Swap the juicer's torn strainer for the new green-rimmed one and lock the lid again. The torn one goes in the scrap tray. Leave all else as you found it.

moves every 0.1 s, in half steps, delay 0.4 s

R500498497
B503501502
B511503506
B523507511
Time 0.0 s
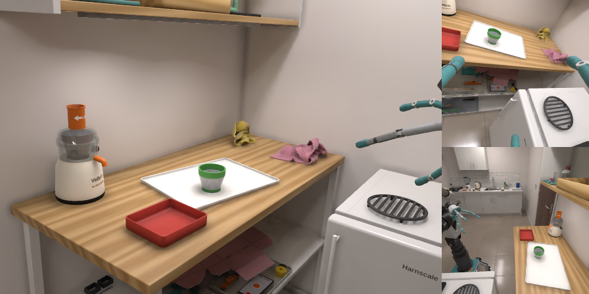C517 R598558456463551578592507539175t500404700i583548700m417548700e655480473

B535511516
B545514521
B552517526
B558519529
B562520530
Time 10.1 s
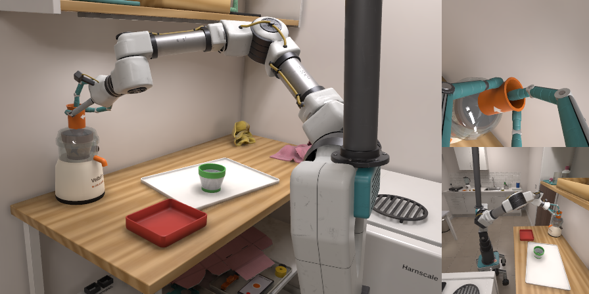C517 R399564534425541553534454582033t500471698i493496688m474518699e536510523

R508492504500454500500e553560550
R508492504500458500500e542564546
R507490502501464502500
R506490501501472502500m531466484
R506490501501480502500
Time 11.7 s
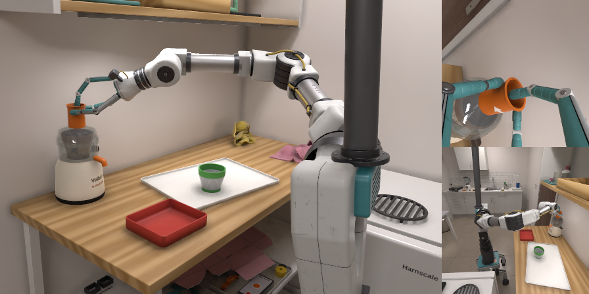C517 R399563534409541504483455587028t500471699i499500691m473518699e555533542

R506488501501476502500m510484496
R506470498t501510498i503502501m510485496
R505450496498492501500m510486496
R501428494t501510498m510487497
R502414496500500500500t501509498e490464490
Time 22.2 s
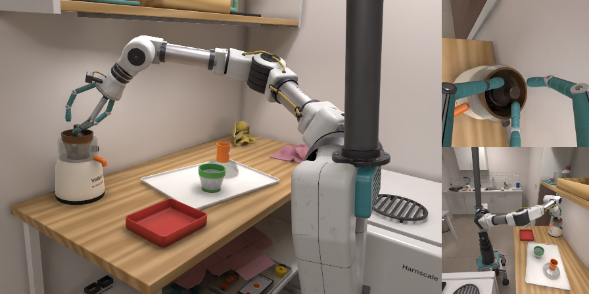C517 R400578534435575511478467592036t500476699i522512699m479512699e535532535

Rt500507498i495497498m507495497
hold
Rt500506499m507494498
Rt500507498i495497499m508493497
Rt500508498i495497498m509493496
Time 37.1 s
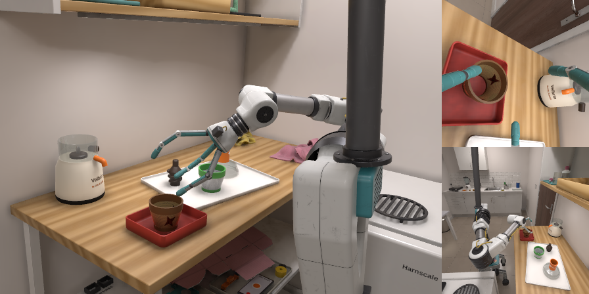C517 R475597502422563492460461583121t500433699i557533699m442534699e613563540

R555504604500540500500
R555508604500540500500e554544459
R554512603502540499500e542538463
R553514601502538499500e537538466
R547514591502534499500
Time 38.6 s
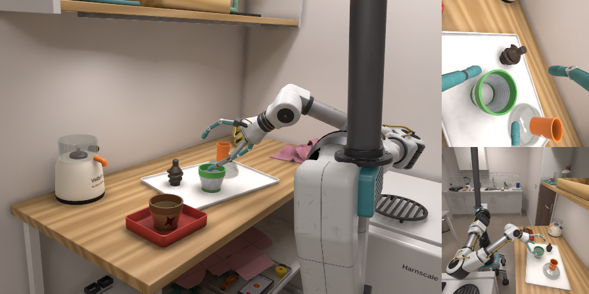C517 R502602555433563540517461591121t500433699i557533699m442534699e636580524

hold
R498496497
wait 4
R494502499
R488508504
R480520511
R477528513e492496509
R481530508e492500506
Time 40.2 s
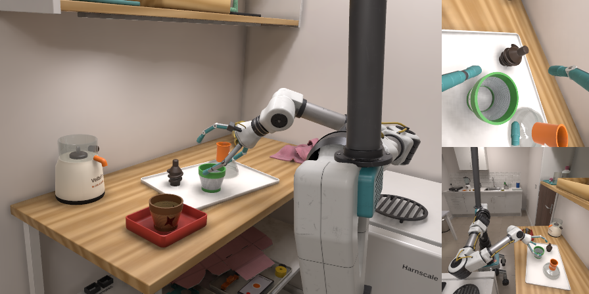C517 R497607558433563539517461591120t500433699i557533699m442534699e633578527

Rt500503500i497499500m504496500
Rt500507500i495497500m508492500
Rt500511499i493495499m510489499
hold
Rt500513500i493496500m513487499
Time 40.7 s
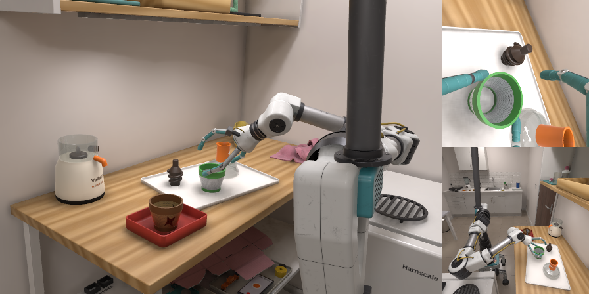C517 R497610558433563539517461591094t500445699i542524699m453530700e633578527

R500494497i496498500
R500484497m513486499
R502468496
R501444492
R502420483m512484499e492498509
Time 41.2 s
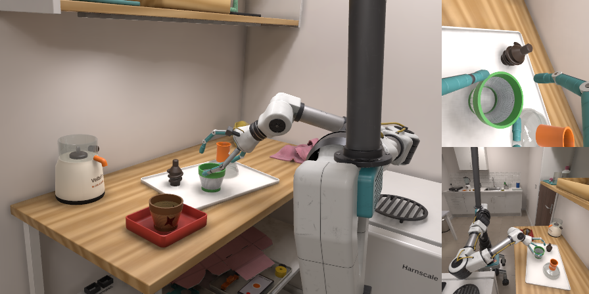C517 R497610558433563539517461591085t500447699i533519699m453531700e633578527

R501400469501496502500e482494512
R502386455500494500500e481486518
R503380443500492500500e476478522
R501376440500492500500e470470527
R494376438500492500500e457460532
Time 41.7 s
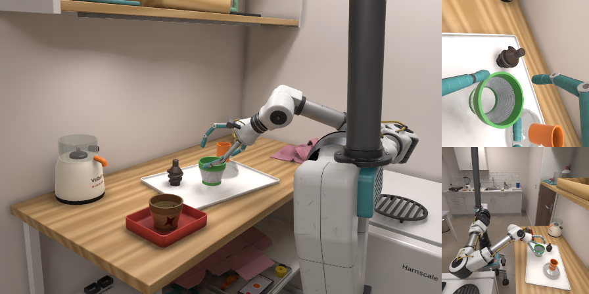C517 R497600557433563539517461591084t500447699i532518698m453531700e631577529

R482378440500492500500
R462384440500490500500
R441394445500488500500
R416412452500486500500
R398432462500484500500t500512499m511483499
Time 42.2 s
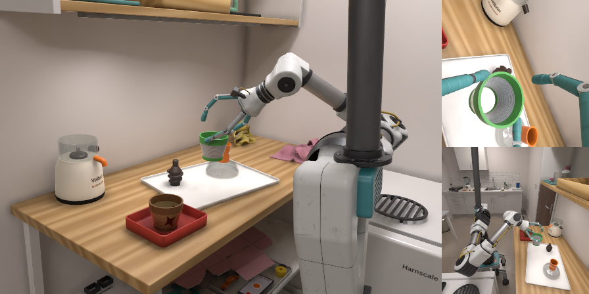C517 R497574545431563536511461591084t500447699i532518698m453531700e622568536

R381458473501484502500e415428519
R373478482501486502500
R369494490501486502500
R368508495501488502500
R369514500500488503500
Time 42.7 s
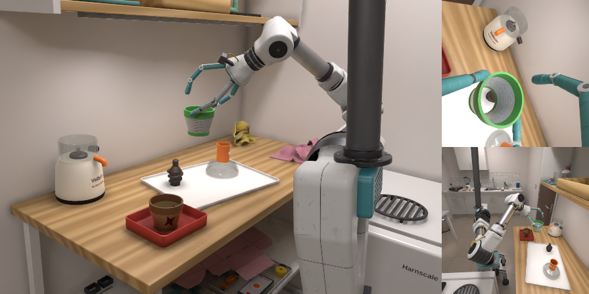C517 R480555535428563528502461592085t500447699i532518698m452530700e602549543

R369516500500488503500e412472502
R369516500501486502500
R369516500501486502500
R369516500501488502500
R369516500501488502500
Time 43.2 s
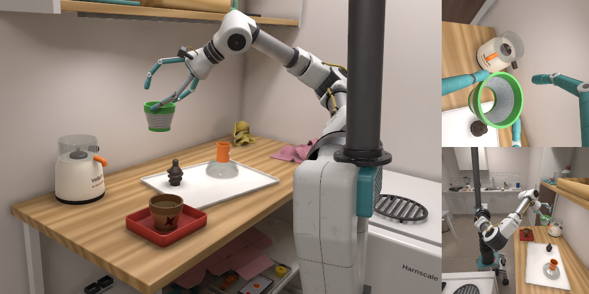C517 R451555534426563521493461592085t500447699i532518698m452530700e582539545

R369514500501488502500
R371516498501488502500e397502480
R382514500500490503500
R398512497500490503500
R425508499
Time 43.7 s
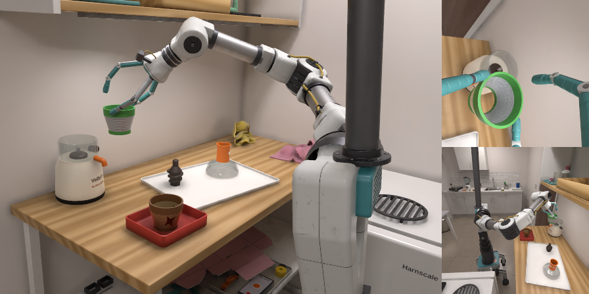C517 R422559534424564514484461591085t500447699i532518698m452530700e558535543

R448504498501496502500
R473500498501498502500
hold
hold
hold
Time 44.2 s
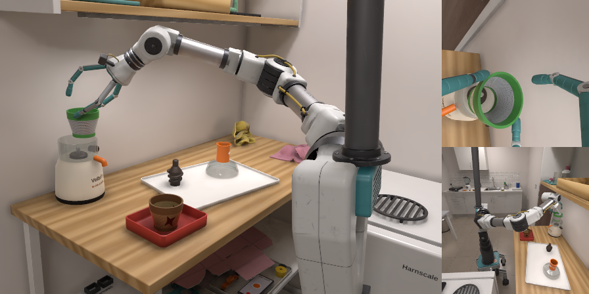C517 R399563534423563508478462590085t500447699i532518698m452530700e540536538

hold
hold
hold
hold
R505496496
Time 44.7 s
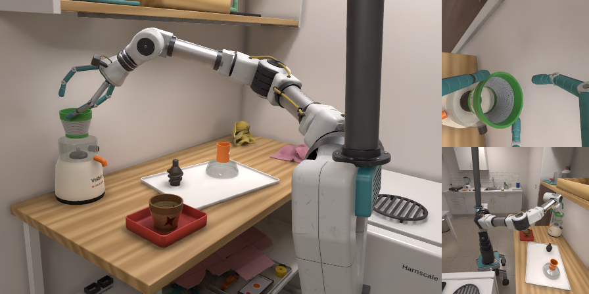C517 R396563534423563508477461589085t500447699i532518698m452530700e539537538

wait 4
R501506494
R502518493
R502536493
R501550494
R502554496
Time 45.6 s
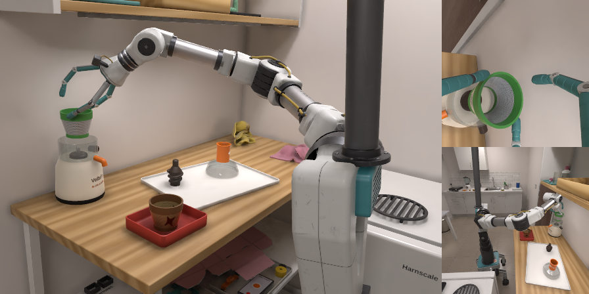C517 R397563534423563508477461589085t500447699i532518698m452530700e540537538

R500552497
R502538496
R502530496
R502520496
R502516496
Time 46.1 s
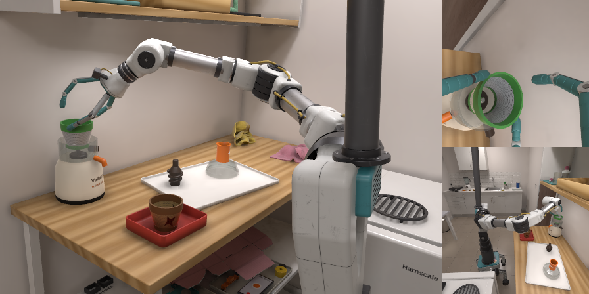C517 R397573534423563508477461589085t500447699i532518698m452530700e541541540

hold
hold
R502498496
hold
hold
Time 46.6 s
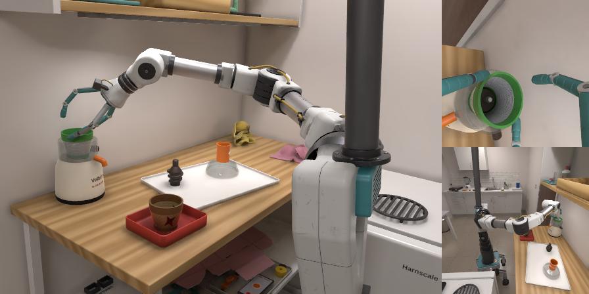C517 R397579534423563508477461589085t500447699i532518698m452530700e541543540

R500498497t500506500m506492500
Rt500500501m500500501
Rt500499500i501501500m499500500
Rt500499500i502501500m499500500
Rt500498499i503502500m498500499
Rt500497500i503502500m498501500
Rt500492500i511507501m493503500
Rt500488500i521512501m488505500
Rt500491500i520511501m491504500
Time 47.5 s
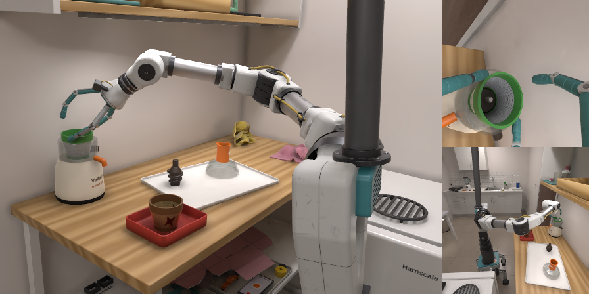C517 R397579534423563508477461589089t500444699i533519698m450531700e541543540

Rt500497500m496501500
Rm501499500
Rt500501500m503498500
R502490496m504498500
R502480496e499494498
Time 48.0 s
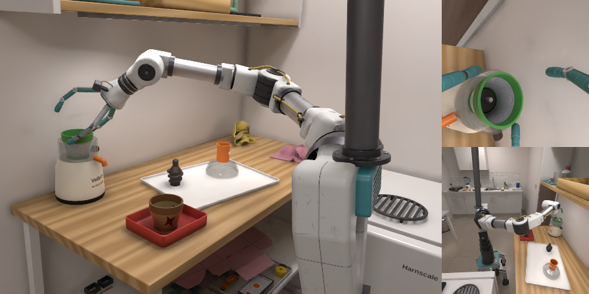C517 R397579534423563508477461589123t500432699i556532700m438536700e541543540

R507464497t500506500i496498500m503498500e503482498
R513450497t500511500i491495500m507496500e506478498
R527448504502502499500t500512500i490494500m510494500e517482502
R543466512500506497500t500512500i490494500m510494500
R563488521499510496500t500512500i490494500m510494500
R583510531499514493500t500512500i490494500m510494500
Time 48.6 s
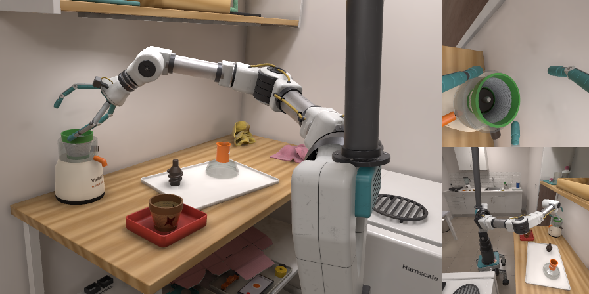C517 R397575534422563508477461589111t500439699i553530700m445532700e542540540

R598524537499516493500t500512500i490494500m510494500
R607534540499516493500t500512500i489494500m510494500
R608538542499516493500t500512500i489494500m511494500
R608542542498516491500t500505500i495497500m511494500
R607544540498516491500t500504500i495497500m505497500
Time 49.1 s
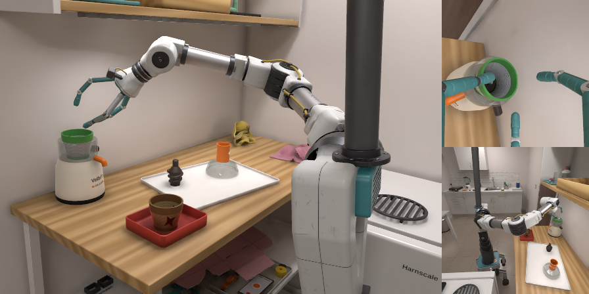C517 R412573540425565513483462591071t500460700i536521700m462522700e553539543

R607548540498518491500t500501500i498499500
R607550540497518493500t500506499i492496498m505497498
R604554540497516493500t500501500i499499500m502499500
R604556540497516493500
R601558540498516491500
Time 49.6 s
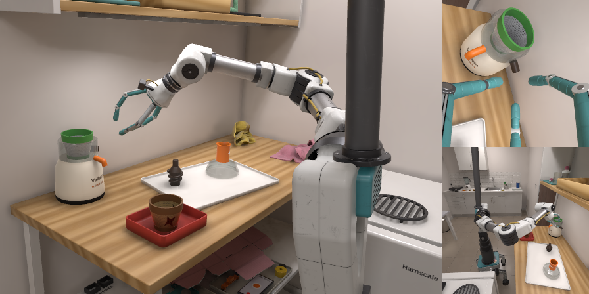C517 R435583550431569521492464593046t500471700i525515700m474515700e573545547

R593556536498516491500t500499500i501501500
R583550531498514494500
R566540524499510496500
R547528517498506497500
R527516509
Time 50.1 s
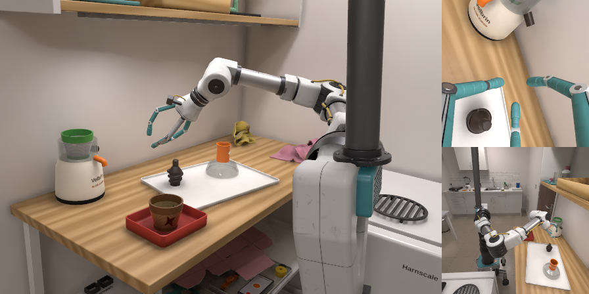C517 R458596559438573528502466594043t500472699i524514700m476514700e591553546

R512506503499502498500
hold
hold
hold
hold
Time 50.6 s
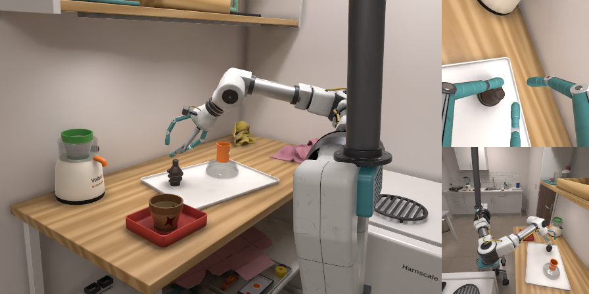C517 R468603564441575530506467594043t500472699i524514700m476514700e600557545

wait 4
R501506494
R504518492
R505532491
R505540491
R504538492
R501532494
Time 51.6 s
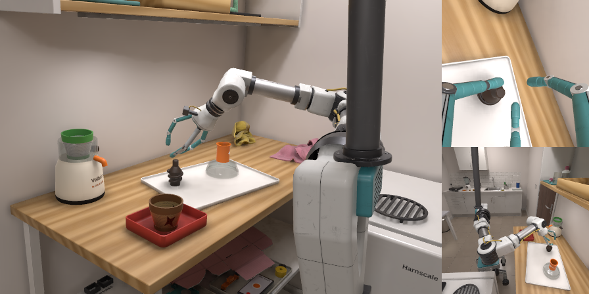C517 R468603564441575530506467594043t500472699i524514700m476514700e600557545

R502518496
hold
hold
Rt500503500i497498500m503498500
Rt500508500i492496500m508495500
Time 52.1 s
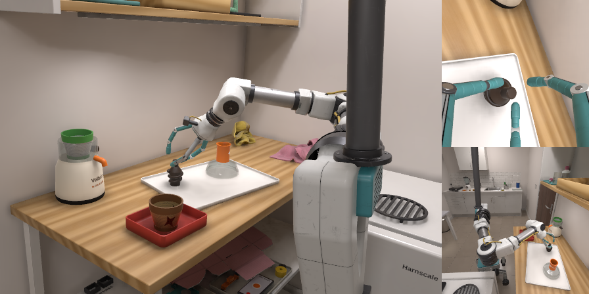C517 R469611563441575530506467594043t500472699i524514700m476514700e601559545

Rt500512500i489494500m511494500
Rt500502499i497498499m503498499
Rt500506498i492495497m509495497
Rt500511497i487492495m514492495
Rt500513497i485491495m516491495
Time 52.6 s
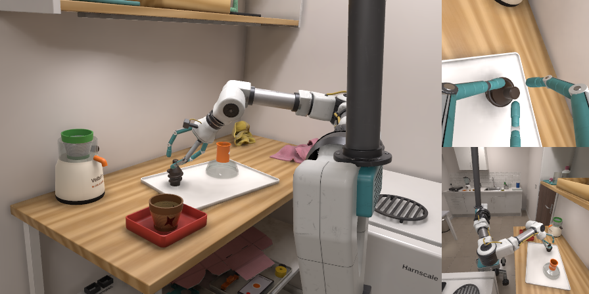C517 R469612563441575530506467594031t500478699i519511700m481511700e601559545

R500496497t500509498i492496498m511492496
Rt500507499i495497499m508492497
Rt500507498
hold
hold
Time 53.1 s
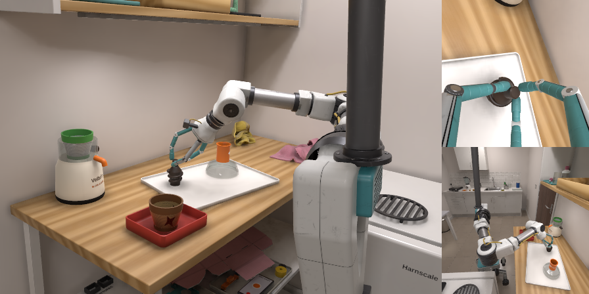C517 R469612563441575530506467594016t500484698i510506697m488509699e601559545

R500486497
R499472496
R497446493
R493426485501498502500e493482503
R483406473502496503500i494497498m509491496e484474503
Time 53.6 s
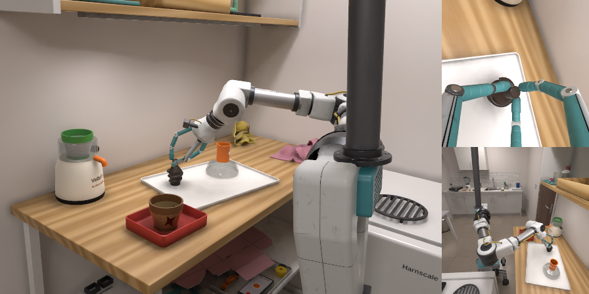C517 R469612563441575530506467594016t500484699i510506698m487509699e601559545

R472394458504494505500t500509497i493496497m511490495
R462388449505492506500t500510496i492495496m513489494
R458388444503490507500t500511496i491494496
R452390443505488509500i492495497e460460501
R447394443505488509500
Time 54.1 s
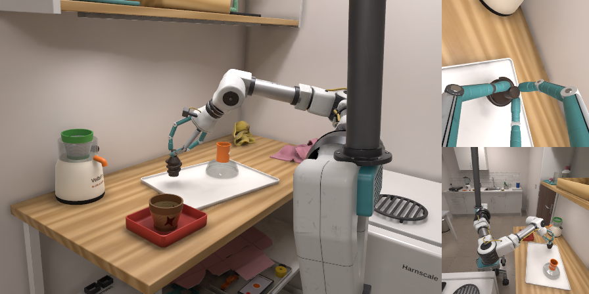C517 R467599560440574530505467594016t500484699i509506698m486508699e598554545

R435400444506488511500m513489494
R423408446504488512500
R413422449504486512500
R403434452503486513500
R393450455503486513500e425468493
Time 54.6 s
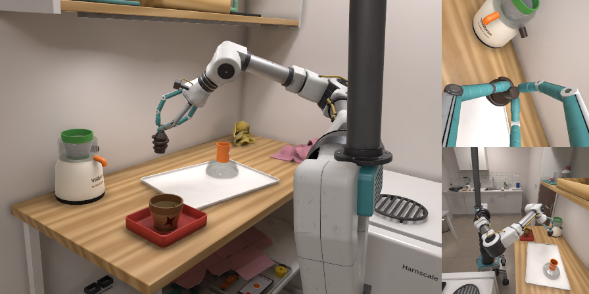C517 R456575549433570527500464593015t500484698i509506697m486508699e587545546

R385464462503486513500
R381480467503486513500
R381492473503486513500
R389502476504488512500
R404506482503490510500
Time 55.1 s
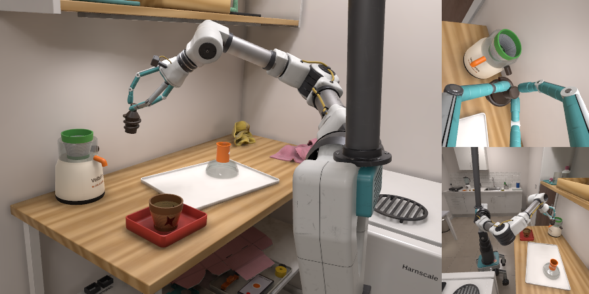C517 R435560539425563522494461592015t500484698i509506697m486508699e570537545

R430506487502492509500
R454504491i493494497m513488494
R478500495501498504500
hold
R499496496
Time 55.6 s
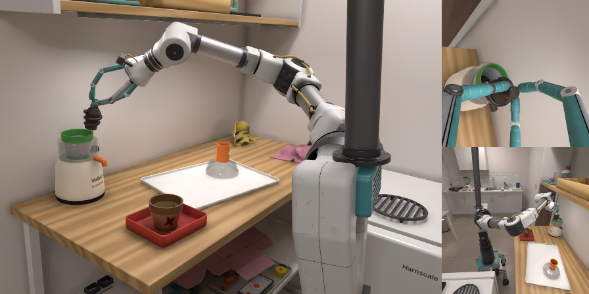C517 R410560534419557516489459590015t500484698i509506697m486508699e552536542

hold
hold
hold
hold
R503496495i494495498m514488494
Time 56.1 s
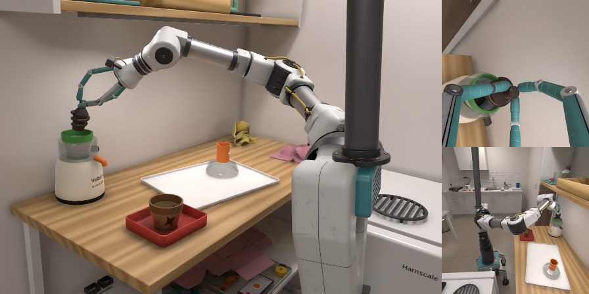C517 R405560533418555515488458590016t500483698i509505697m486507699e550537542

hold
hold
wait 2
R496502498500500497500
R492510499501500494500
R484520500500500490500
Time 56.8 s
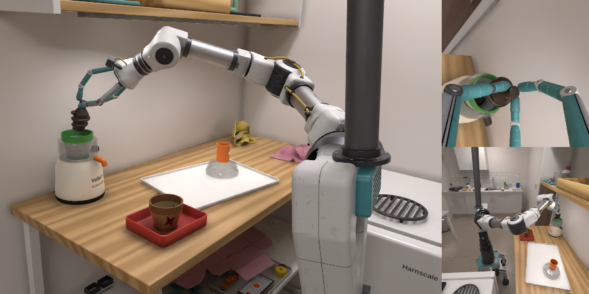C517 R405560533418555515488458590016t500483698i510505698m487507699e550537542

R482524499499500486500
R481524502499500483500
R483524501498500481500
R484524500498500481500e462498484
R486524498496500483500e462498484
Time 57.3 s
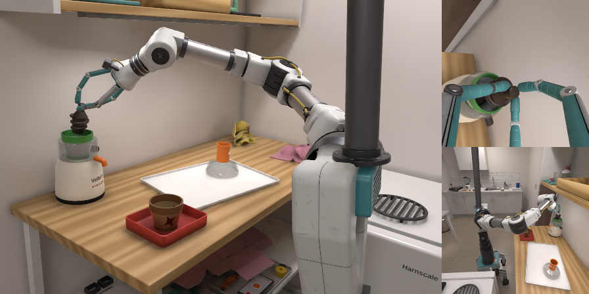C517 R403564534421559514486459590016t500483698i510505698m487507699e546537541

R488518497499500486500e469500487
R492510496498500488500t499511497i494496498e476500489
R498506497
hold
Rt499512496i494497497m514488493
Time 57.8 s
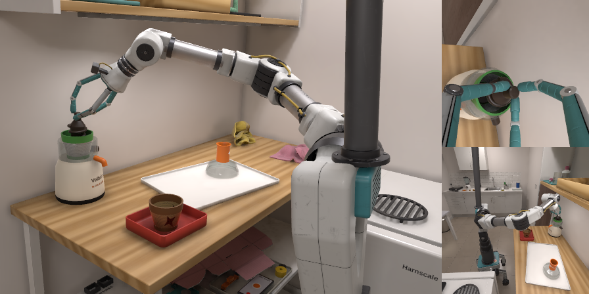C517 R400570534429570513481464591016t500483698i510505698m487507699e538536537

hold
hold
Rt499511497i495496498m513488494
hold
R500496497499500498500
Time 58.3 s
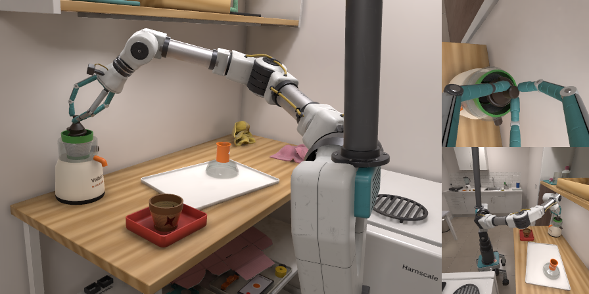C517 R399572534432572512479465591016t500483698i509505697m487507699e536535536

R500498497498500497500t499512496i495497498
R500498497499500496500
R502502496499500496500
R503504498
R503508498
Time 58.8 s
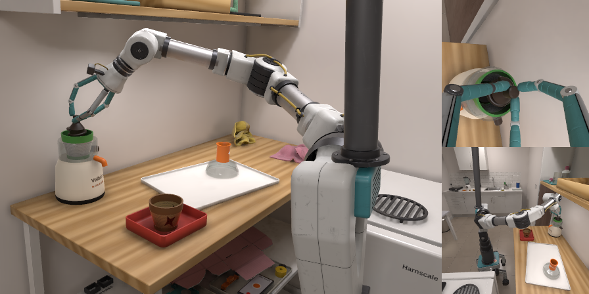C517 R399572534432572512479465591016t500483699i510505697m487507699e536535536

R502510499
R500510497
R502508496
R502508496
R502508496
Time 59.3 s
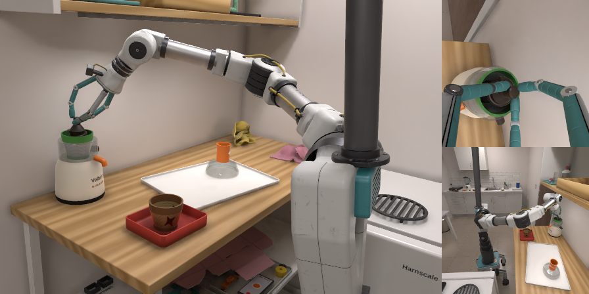C517 R399574535434574512478466592016t500483698i510505697m487507699e535536536

R502510496
R502510496
R502508496
R502506496
Rt499512497m512487494
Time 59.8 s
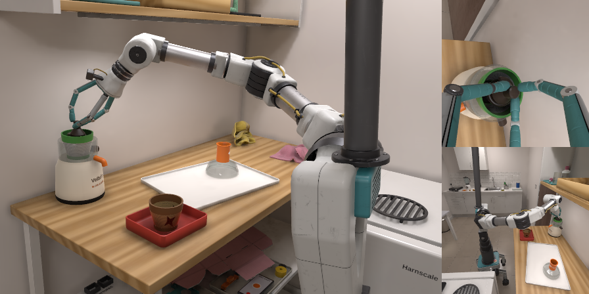C517 R399577535433574511478466592016t500483698i510505697m487507699e535537536

R500500497
hold
hold
R502496496
Rt499509497i497498499m509490496
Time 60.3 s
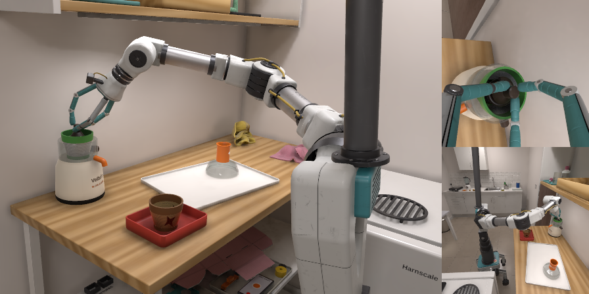C517 R399578534434574512478466592016t500483699i510505697m487507699e535538537

Rt500503499i499499500m503497499
Rt500499500i501500500m499500500
Rt500499500i501501500m499500500
Rt500498500i502501500m499501500
Rt500498500i502501500m498501500
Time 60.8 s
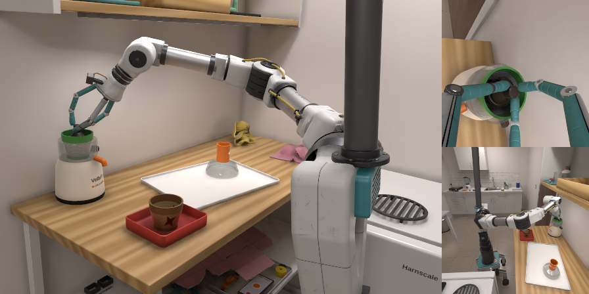C517 R399579535434574512478466592017t500483699i510505698m486507699e535538537

Rt500495500i507504500m495503500
Rt500492500i511506501m492505500
Rt500494500i510506501
Ri506504501
Rm499501500
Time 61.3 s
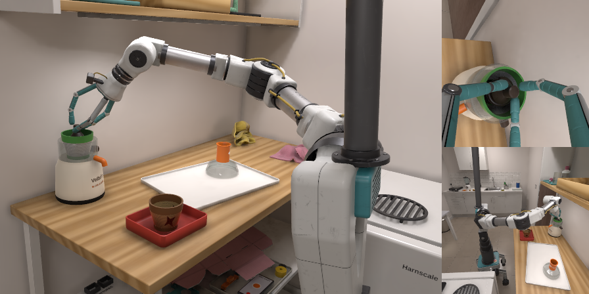C517 R399578535433574512478466592025t500478699i514507698m482509699e535538537

R502486496i501501501
R502472496501500502500
R506454495501500507500
R513446494502500512500t500497500i503502500m497502500
R524452498503500516500t500491500i508504500m492505500
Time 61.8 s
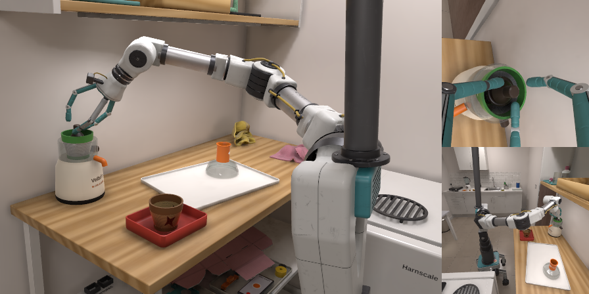C517 R399578535434574512478466592042t500472699i524514699m476513699e535538537

R534464501504502517500t500486500i512507500m488507500
R550486514503504516500t500489500i510506500m490506500
R567502526503508513500
R589516541503510510500e600520532
R606524549502512509500
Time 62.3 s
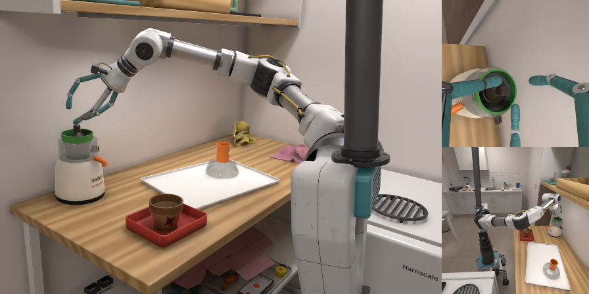C517 R402569535428568513482463591061t500463699i532518700m468518699e541536539

R615528554502514509500
R618530554501516507500
R616530556502516506500
R618528554503514507500
R618528554503514507500
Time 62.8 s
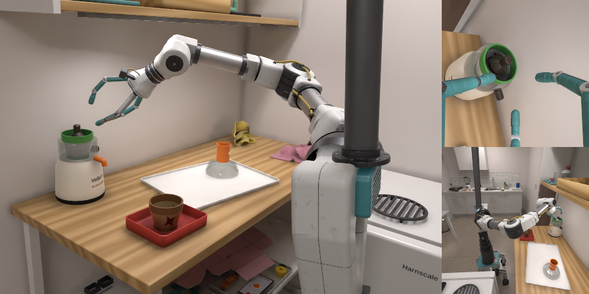C517 R421572544423561520492460591073t500457699i537522700m463521699e563541545

R618530554503514507500
R616530556503514507500
R616530556503516507500
R616530556503516507500
R616530556503516507500
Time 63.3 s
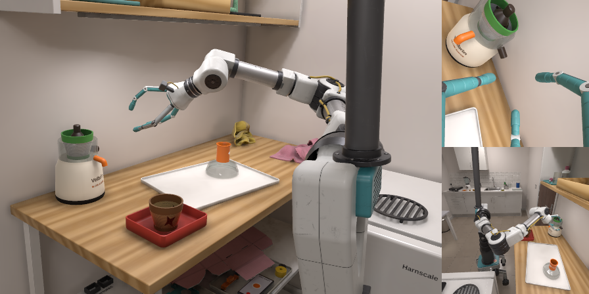C517 R447578557422555530505458591073t500457699i537522700m463521699e590551546

R616528556503514507500
R616528556505514506500e609558444
R616528556505514506500e602560439
R615530554505516506500
R615528554503516507500
